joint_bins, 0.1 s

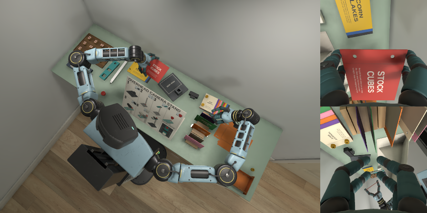R joints 94 60 -91 76 -49 93 21, 493 -274 972, -18 60 -78, -98 -1 22, 11, tips 19 -14 131, 19 14 131, -19 14 131, -19 -14 131. L joints 104 64 -97 113 -95 77 50, 510 239 962, 35 -8 -94, 94 0 35, 112, tips 19 68 129, 19 -68 129, -19 -68 129, -19 68 129. Torso joints 630. Base. Camera 96 -219 2009, 22 20 -95, 64 -77 -2

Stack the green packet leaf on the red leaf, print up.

124 134 128 131 124 125 115 27 128 128 128 128 128 128 128 128 128 128 128 128 123 130 126 115 131 133 116 241 128 128 128 128 128 128 128 128 128 128 128 128 128 128 128 128
